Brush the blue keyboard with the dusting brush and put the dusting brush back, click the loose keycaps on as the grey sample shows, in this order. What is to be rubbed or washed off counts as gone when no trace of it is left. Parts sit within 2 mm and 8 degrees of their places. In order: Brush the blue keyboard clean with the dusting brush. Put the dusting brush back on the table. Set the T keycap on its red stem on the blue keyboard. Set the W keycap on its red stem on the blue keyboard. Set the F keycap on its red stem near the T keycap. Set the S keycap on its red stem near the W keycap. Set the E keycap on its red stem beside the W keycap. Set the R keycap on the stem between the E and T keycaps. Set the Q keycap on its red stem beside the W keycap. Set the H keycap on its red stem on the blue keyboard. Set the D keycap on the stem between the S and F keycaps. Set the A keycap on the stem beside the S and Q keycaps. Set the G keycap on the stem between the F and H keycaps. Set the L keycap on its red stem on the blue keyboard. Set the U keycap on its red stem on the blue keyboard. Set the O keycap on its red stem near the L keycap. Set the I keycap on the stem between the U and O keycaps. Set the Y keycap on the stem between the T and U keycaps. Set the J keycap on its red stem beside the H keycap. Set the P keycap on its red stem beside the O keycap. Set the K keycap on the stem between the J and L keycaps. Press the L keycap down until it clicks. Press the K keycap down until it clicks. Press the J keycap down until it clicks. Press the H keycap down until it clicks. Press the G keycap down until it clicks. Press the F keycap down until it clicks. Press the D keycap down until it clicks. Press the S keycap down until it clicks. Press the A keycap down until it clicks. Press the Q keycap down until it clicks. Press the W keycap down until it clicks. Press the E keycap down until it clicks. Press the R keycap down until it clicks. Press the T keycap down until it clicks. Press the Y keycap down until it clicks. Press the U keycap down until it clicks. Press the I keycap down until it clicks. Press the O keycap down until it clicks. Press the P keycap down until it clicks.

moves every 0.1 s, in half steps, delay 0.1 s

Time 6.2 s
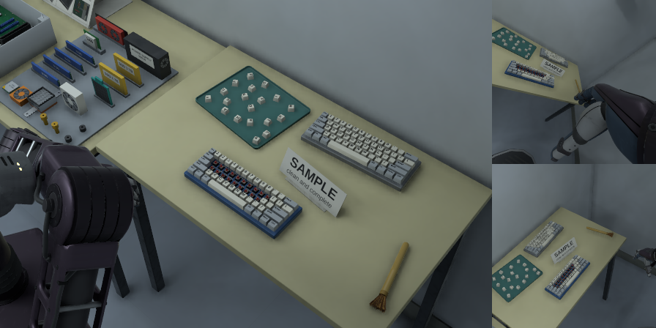C550 R435723418500600500595500532080t513490603i518589604m503590605r489590602l476588586e453651363

hold
B502500503
B507500512
B514501525
B521501538
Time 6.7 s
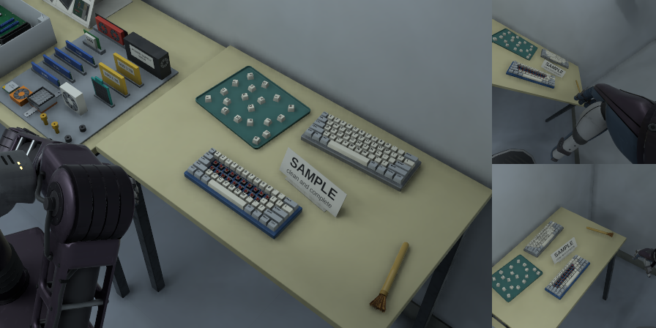C550 R435723419500600500594500534080t513490603i518589604m503590605r489590602l476588586e454651364

B527502550
B532502560
B536503567
B540504574
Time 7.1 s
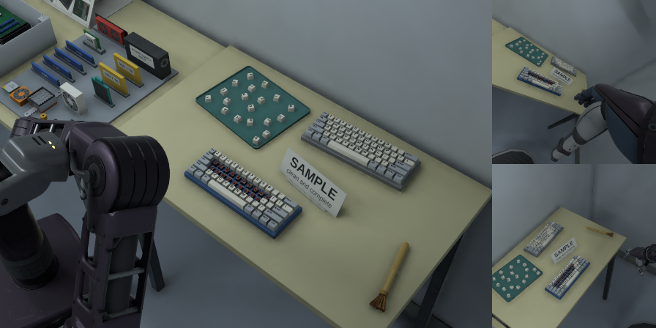C550 R437723430500600500587500549080t513490603i518589604m503590605r489590602l476588586e465651380

B543504579
B544504581
B544504581
B543505580
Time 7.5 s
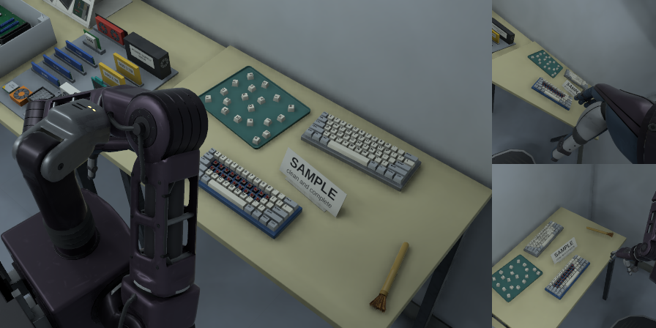C550 R436723445500600500573500568080t513490603i518589604m503590605r489590602l476588586e475651402

B541504575
B537503568
B532502559
B527502549
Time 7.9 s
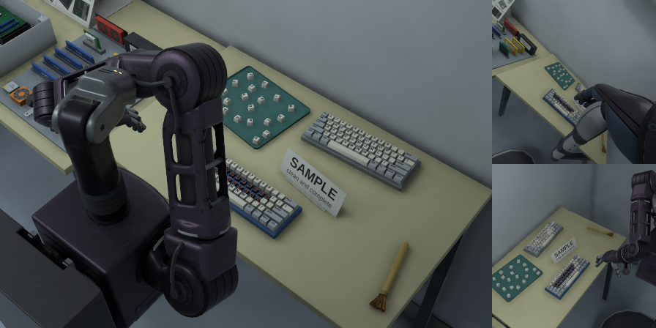C550 R433723457500600500559500581080t513490603i518589604m503590605r489590602l476588586e479651422

B520501537
B514501525
B506500512
hold
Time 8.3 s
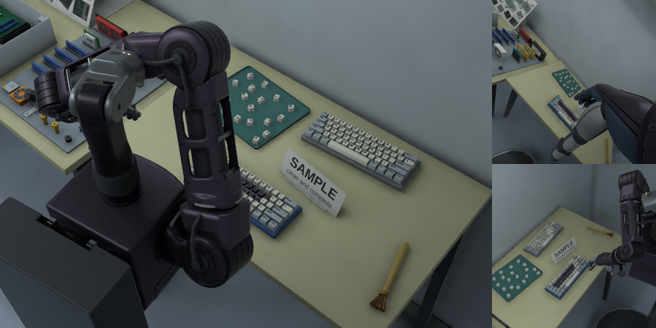C550 R431723462500600500552500585080t513490603i518589604m503590605r489590602l476588586e479651431

hold
hold
hold
hold
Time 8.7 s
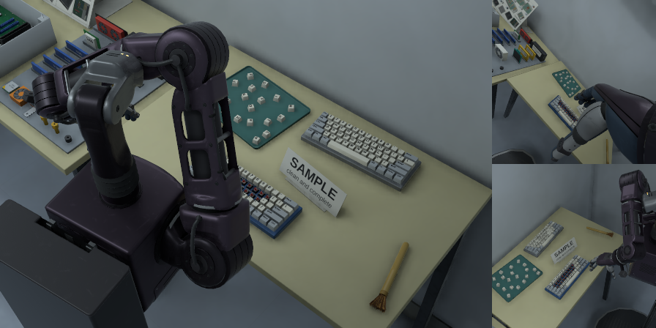C550 R430723461500600500552500585080t513490603i518589604m503590605r489590602l476588586e479651430

hold
Rr500496501
Ri501500500m501500500r500476499l501487505
Ri502500500r501450481l504461502
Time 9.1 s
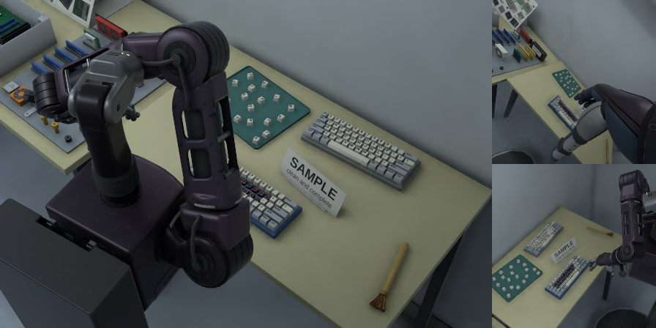C550 R431723461500600500552500585080t513490603i518589604m503590605r489587603l476587586e480651430

Rm502500500r502452459l506448481
Rr502473457l505462461
Rr501494474l502486467
Rl500500482
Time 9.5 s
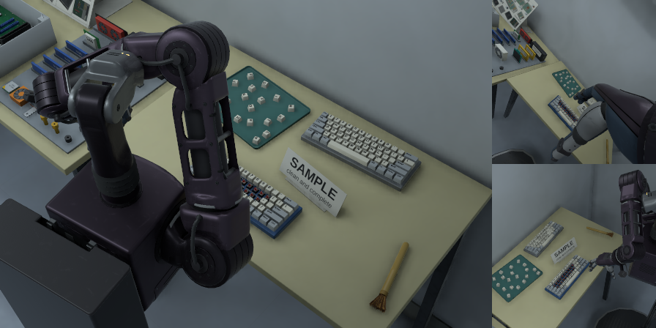C550 R431723461500600500552500585080t513489603i520589604m505590605r491533558l482532556e480651430

Rl500500496
Rr500500499l501500498
R500500498498502502500l500500498
R500502496495506509500l500500499
R501504494489510515500l500500499e518502504
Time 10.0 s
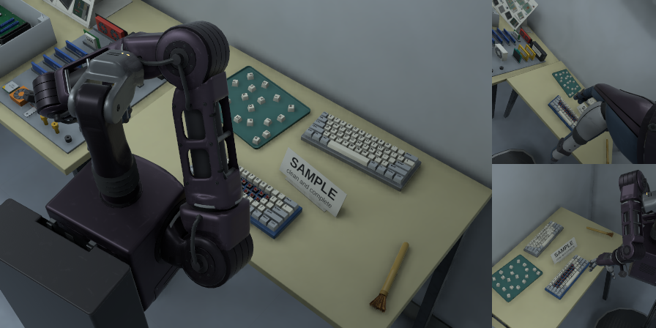C550 R430723461499600499553501585080t513489603i520589604m505590605r491533556l482533550e480651431

R501504492484516522500
R501504486481520528500e537504507
R499502484475526536500e545504508
R496502480470534541500e551508509
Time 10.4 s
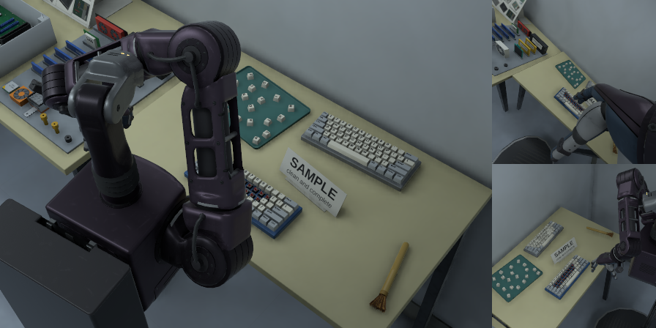C550 R430723459485599491559516579080t513489603i520589604m505590605r491533556l482533550e485652432

R494498476464540546500e558514515
R492496475458546548500e562520516
R488490475451550551500e566524518
R484484475445556551500e564532520
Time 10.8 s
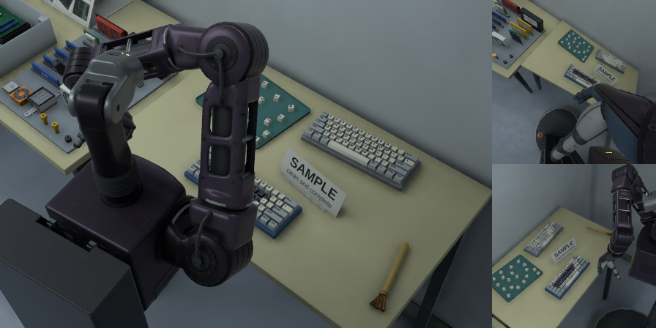C550 R428723454452585478567551554080t513489603i520589604m506590605r491533556l482533550e496654434

R480478478436562550500e564538522
R480472482428566549500e565544524
R479464490420568548500e565550524
R482458502412570544500e565558524
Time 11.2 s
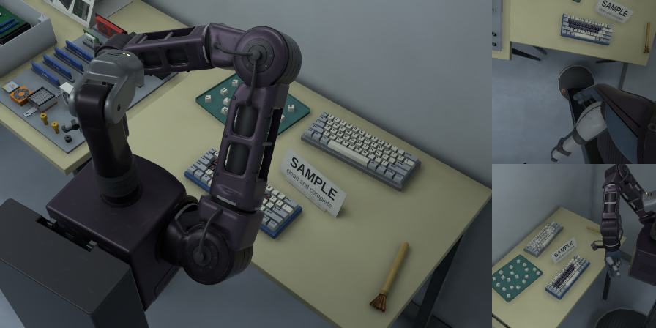C550 R423718449418552476554584498080t513489603i520589604m506590605r491533556l482533550e508661438

R485452515401574541500e562564522
R493448531393574538500e564570520
R502450548385572537500e564576518
R514458565375572536500e562584514
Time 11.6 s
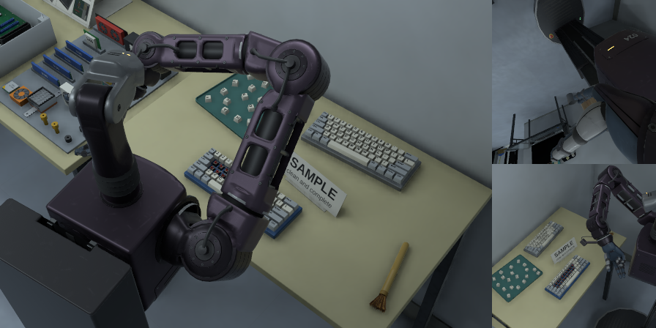C550 R420706454401515506504561421080t513489603i520589604m506590605r491533556l482533550e523676443

R528470584364570533500e561590508
R541488597358564531500e558594503
R554508605353558534500e556596497
R564536608347554534500e551602491
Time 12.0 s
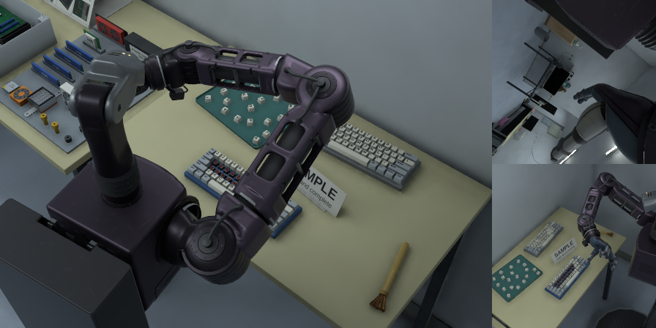C550 R427701472410517540457471415080t513489603i520589604m506590605r491533556l482533550e535694444

R572566608341548535500e549602483
R580596599335544537500e544604476
R582624585335540541500e541602468
R587658568337540537500e538604458
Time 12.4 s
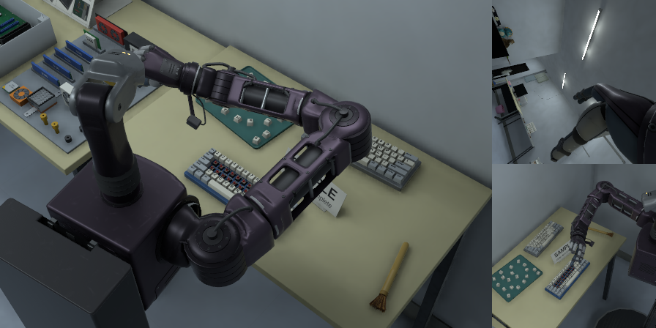C550 R442716492416541536458409505080t513489603i520589604m506590605r491533556l482533550e544713439

R592696544344540525500e535600448
R597726507363536497500e535582441
R599724467400518461500e531558441
R605694440440490433500e527530447
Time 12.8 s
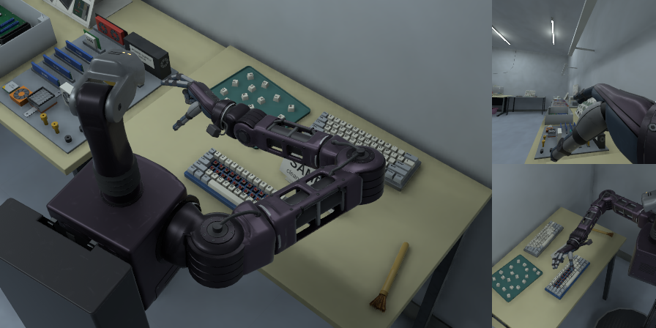C550 R461756497418556508479458588080t513489603i520589604m506590605r491533556l482533550e550730429

R612652425471462424500e524504458
R621616422489446425500e523492462
R631586423496438434500e521488464
R642564429499438444500e522486458
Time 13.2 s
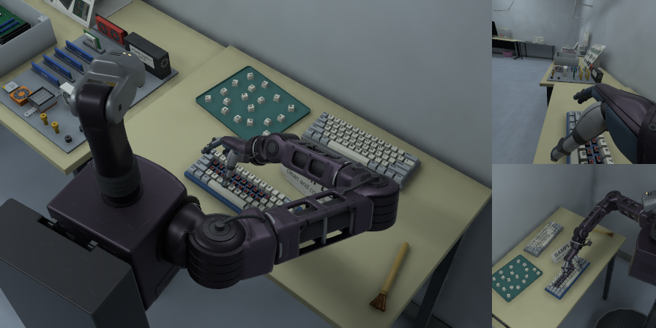C550 R484786482455587479446493584080t513489603i520589604m506590605r491533556l482533550e555731420

R647544434500444458500e520482460
R647530438501452472500e520486456
R643518442502460484500e519488448
R639510445505468491500e517494446
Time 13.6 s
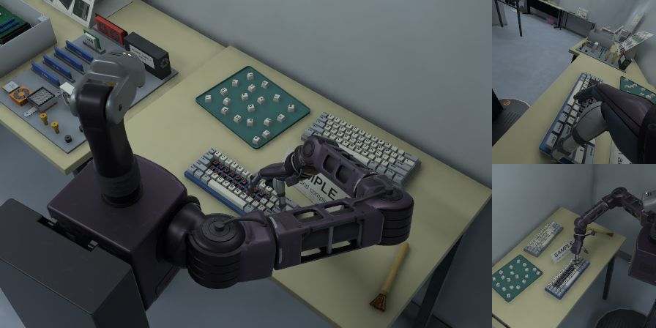C550 R514796468487594468420509559080t513489603i520589604m506590605r491533556l482533550e559729410

R634504445510478497500e517488440
R630502446514486499500e515490440
R623498444516490501500e510492439
R611494443518494502500e509492443
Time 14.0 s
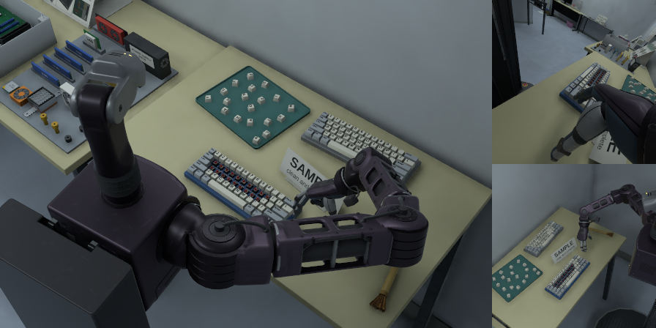C550 R541797457492596474413506548080t513489603i520589604m506590605r491533556l482533550e562727398

R603492444520498500500e507490447
R591492445520500500500e503492449
R581490446520500498500e502494454
R571490447520500498500e500492456
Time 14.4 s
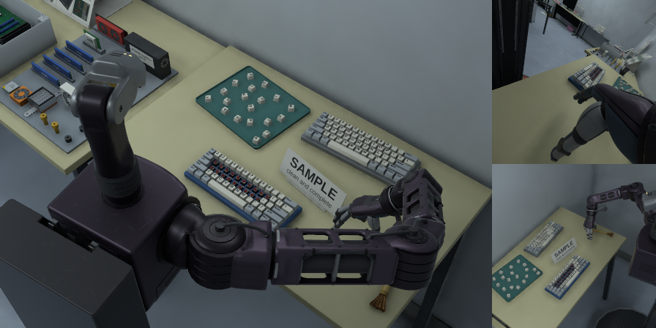C550 R559796447490598485412498547080t513489603i520589604m506590605r491533556l482533550e563726390

R560490452518500496500
R548490459514500497500
R539492466512500497500
R529492471510500497500
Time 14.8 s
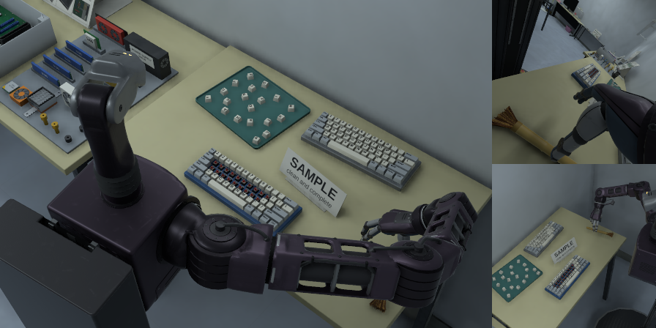C550 R573794437492600499412493547080t513489603i520589604m506590605r491533556l482533550e562725381

R520494480508502497500
R511496489
R504498496
R500498498
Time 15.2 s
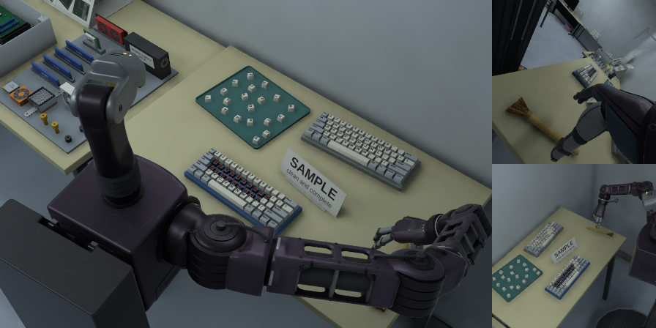C550 R577793434493600504412492547080t513489603i520589604m506590605r491533556l482533550e562725379

hold
hold
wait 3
R494498503
hold
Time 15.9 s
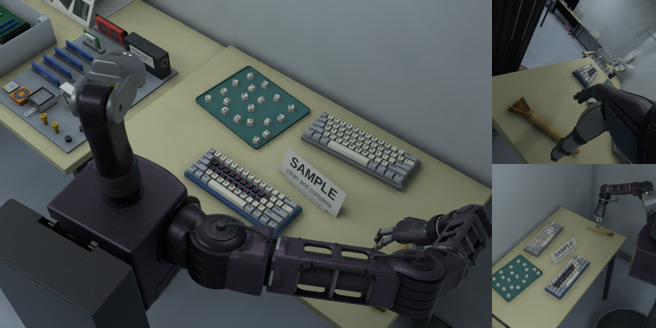C550 R577793434493600503412492547080t513489603i520589604m506590605r491533556l482533550e562725379

hold
hold
R498504500t500509501i500488501m500491500
R498510500t500512501i500485501m500488500
R496520500t500514501i500487500m500488500
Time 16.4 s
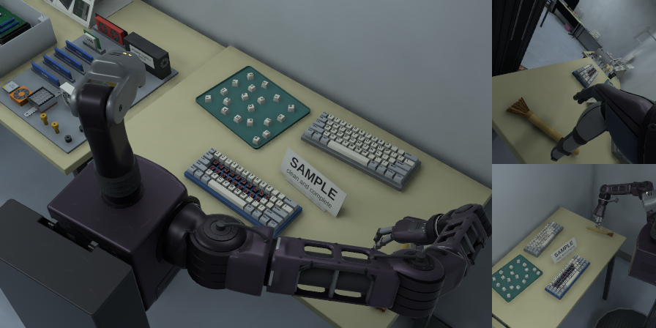C550 R577793434493600503412492547080t513492604i520585605m506587605r491533556l482533550e562725379

R496524500502500500500t500512500i500489500m500488500
R498528500t500512500i500489500m500488500
R498528498t500510500i500495500m500489500
R496528500t500504500i500496500m500495500
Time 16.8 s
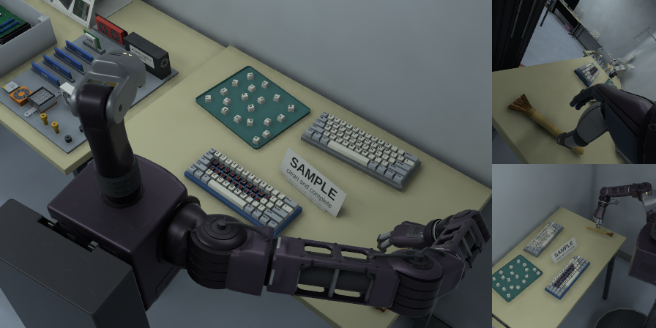C550 R577799434493600504412492547044t513510605i520566605m505569605r491533556l482533550e562728380

R496528500t500503500m500496500e499508514
R498526500t500503500i500497500
R498526500t501515497i500492499m500492498r500500498l500501498
R496528500t500505499i500497499m500497499r500500499l501500500
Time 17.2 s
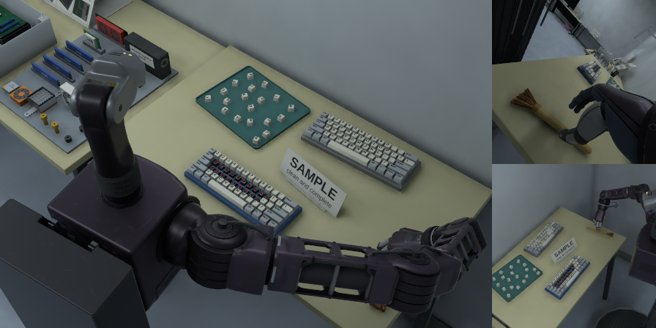C550 R576804434493600504412492547036t513514605i520563605m505564605r491533556l482533550e562729383

R496528500t500497500i500502500m500502500r500500501l500500501
R498526500m500504501r500500501
R498524498
R498522500
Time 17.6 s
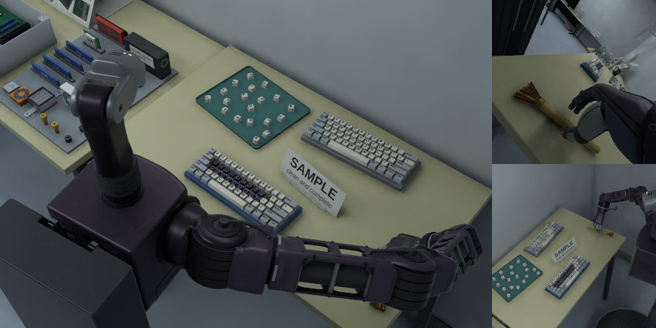C550 R576810434493600504412492547033t513517604i520563605m505563605r492533556l482533550e561733385

R498518500
R498512500
R498510498
hold
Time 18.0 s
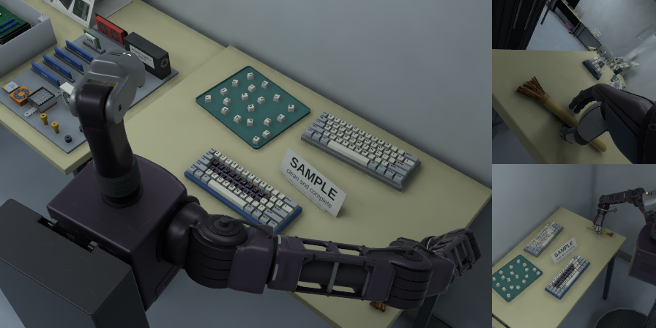C550 R576812434493600504412492547034t513516604i520563605m505563605r492533556l482533550e561735387

R498510500t499499501
hold
hold
R496506500t499504501i500494500m500494500
R496504500t499511500i500488500m500488500
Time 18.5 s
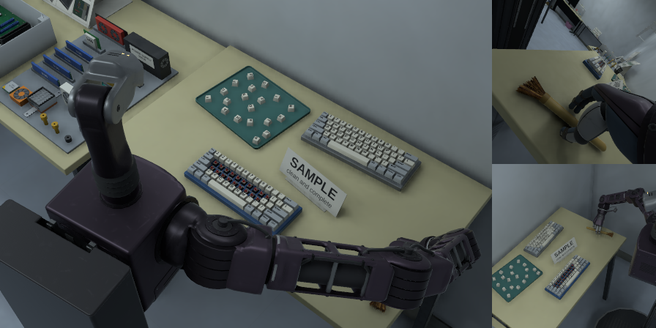C550 R576812434494600504412493547032t513517605i520562605m505562605r492533556l482533550e561735387

Rt500512500i500488500m500488500
Rt500507498i500498499m500498499
Rt501518495i499494498m499494497r500501498l501500498
R496504500t503529488i498487495m499488494r500500497
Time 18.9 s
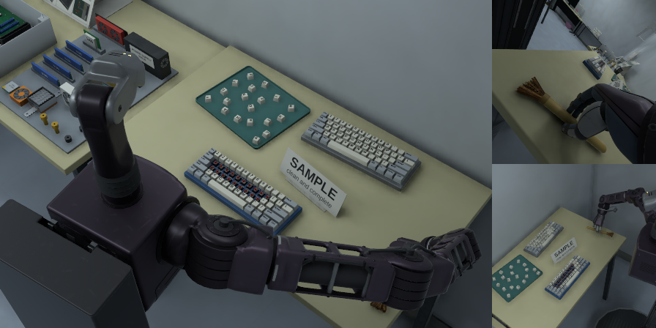C550 R576812434494600504412493547016t513524604i520552605m505553605r492534555l482533550e561735386

Rt504534483i497482493m499483492l501500498
Rt504531484r500500498l501500498
Rr500500498
Rr500500498l500500498
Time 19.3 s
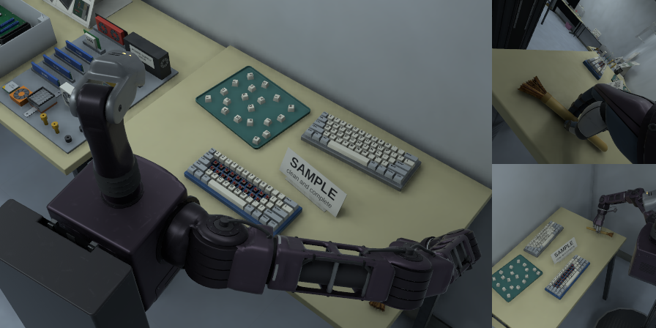C550 R576813434493600504412492547009t512529603i517551605m505551604r492534552l483533547e561735387

Rr500500498l500500498
hold
R498496500r500500498l500501498
R498488500
R498470500
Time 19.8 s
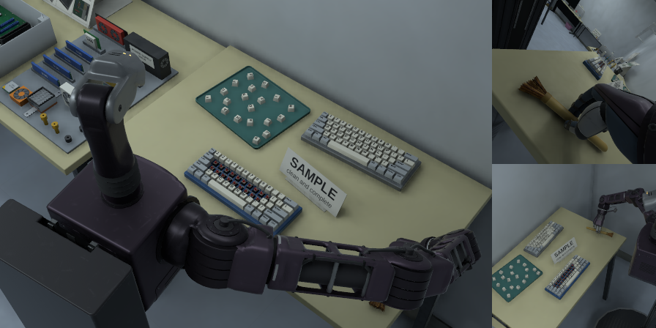C550 R576812434493600504412492547009t513529603i517551605m505551604r492533549l482534545e561734386

R496450500r500501499l500501499
R490430503502498496500
R483422508503496492500t503529485r500501499l500501499e504450455
R460428524508492481500e502448452
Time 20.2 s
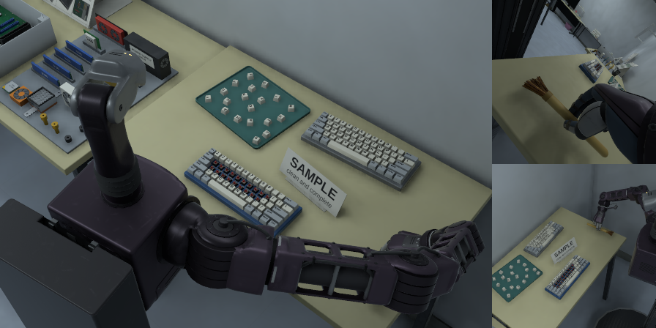C550 R576802434495600505412493546009t513529603i517552605m505550604r492534548l482535543e562727379

R431442541515486468500
R403458559522480454500t502529486m500486493r500501499
R384470569527476445500
R375474576531474443500
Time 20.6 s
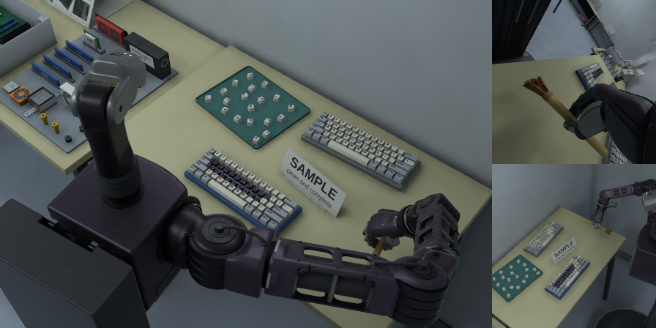C550 R562792443519597516408512537009t513529603i517551605m506550604r492535547l482535543e561721372

R375474576533474445500t501528486i500484493r499501500
R377474576537474446500t501527487i501485494m498487493
R377476576539472446500
R377480578543472446500t501526488i499487495m498487494
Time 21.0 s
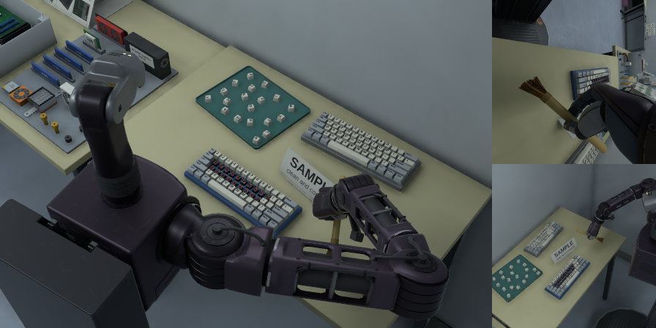C550 R539786459548577542412539527010t512528604i520551605m506551604r491536547l482535543e563722381

R379484578545474448500t502525489i498489496e491556621
R381494577548474449500t503523490
R381502579550474451500
R388514575548476455500t504522491i498490496m499487494
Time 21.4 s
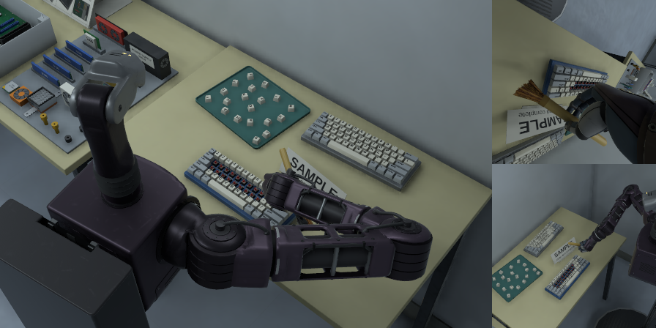C550 R516783475558541571425560527010t510529603i521550605m505552605r491536547l482535543e558736407

R398520568544478460500t504521491
R420520552535482467500
R445516533524488478500e458542544
R473510517513494487500t504523490i498489495
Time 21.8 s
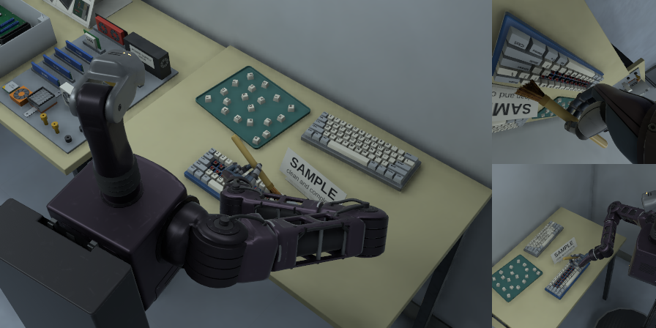C550 R497784488553505585436569535010t511528603i520550605m504551605r491536547l482535543e547750421

Rt504524489i497488495m500487493
Rt505525489m500486493
Rt505526488i498487495
Rt505528486i498485494m501485492
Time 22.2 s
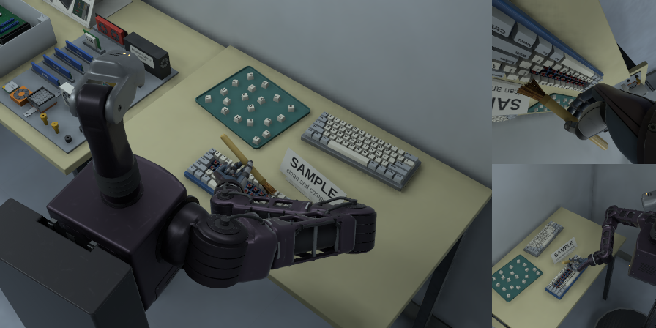C550 R495785489551500586438569537010t512528604i519551605m504551604r491536547l482535543e546751422

hold
Rt504528487
R500500500t504527487i498487494
Rt504526488i498488495m496486493
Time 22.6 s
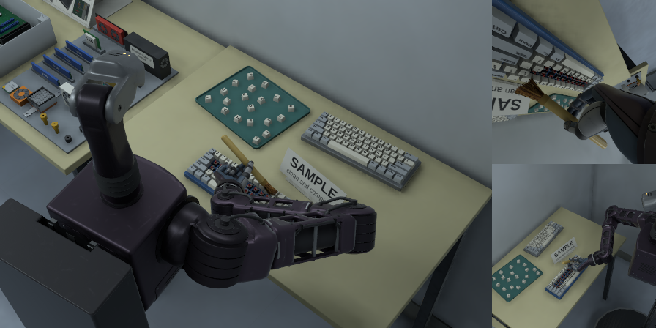C550 R496785489552500586438569537009t512528604i519550604m509550604r491536547l482535543e546751422

Rt504525489i498489496m496487493
Rt504524490i498490496m496488494
Rt504523490
R498500500t503522491i499489496
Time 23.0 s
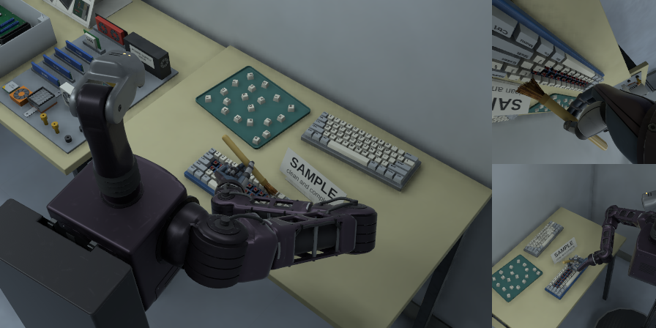C550 R496785489552500586438570537010t513528604i519551605m506551604r491536547l482535543e546751422

R492506499
R482518496502500502500t503525489i499487495
R474526496e481540490
R476528504e479542488
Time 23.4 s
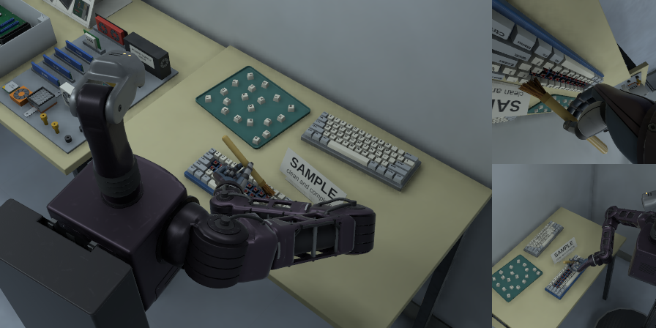C550 R494787489552500586438569537010t513528604i521551605m505550604r491536547l482535543e544755422

R481528510
R483526514
R479522516t504524490i497489496
R474512523
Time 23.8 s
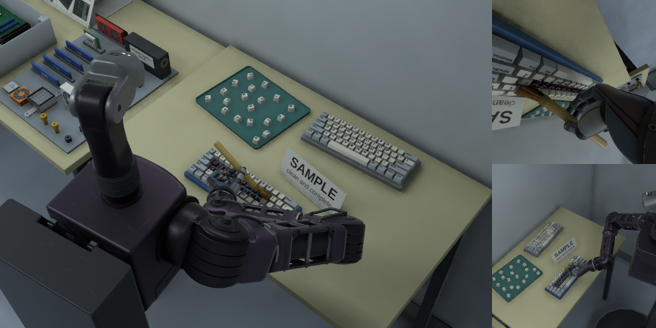C550 R491792490552500586438569538010t511528604i521550605m505551605r491536547l482535543e541759422

R463504532
R452498541
R444498545t506523491
R442498548
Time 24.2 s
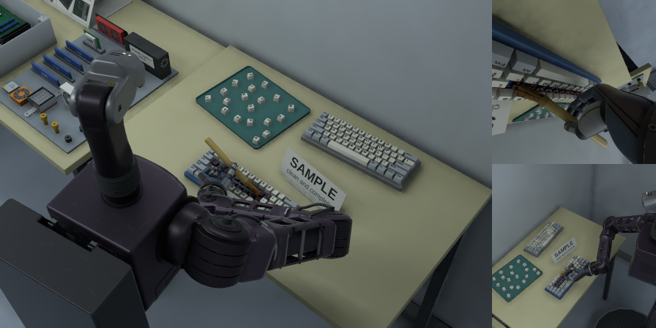C550 R483794497552500586438569538010t511528604i520550605m505551605r491536547l482535543e532762430

R444500547
R444500547e444522525
R444500547t505522491i499490496m499489495e439534512
R444500547t505521491e437530514
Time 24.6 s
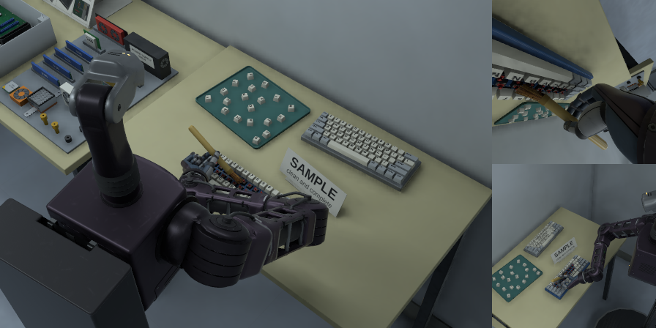C550 R472794507552500586438569538010t512528604i520550605m505551604r491536547l482535543e520766436

R444500545
R444500545
R450500545
R460498540t505523490m500489494e449506515
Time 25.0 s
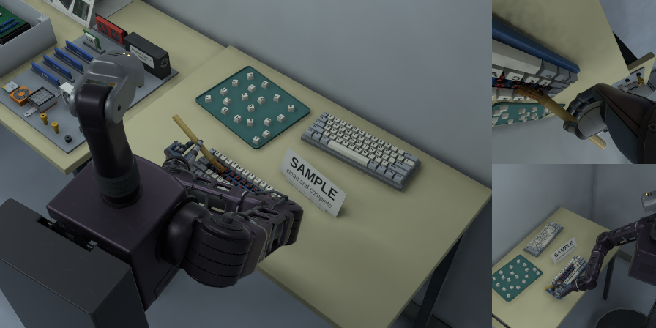C550 R463794515552500586438569538010t513527604i521550605m504551605r491536547l482535543e511768439

R471488529e462508506
R481474516
R491470507
R496480502t505525489i497489495m499488494
